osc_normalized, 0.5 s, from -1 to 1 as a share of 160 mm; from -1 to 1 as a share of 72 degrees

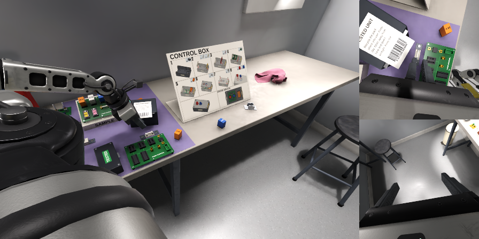R 377 -404 1242, 62 -25 -74, -37 -93 0, 110. L 299 508 897, 41 -10 -91, -24 -97 0, 14. Base. Head 48 40. Camera 96 63 1309, 51 57 -64, 75 -67 0

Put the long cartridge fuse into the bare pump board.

[0.000, 0.000, 0.000, 0.000, 0.000, 0.000, -1.00, 0.135, -0.015, -0.286, -0.001, -0.001, 0.011, 0.75, 0.000, 0.000, 0.000, 0.000, 0.000]
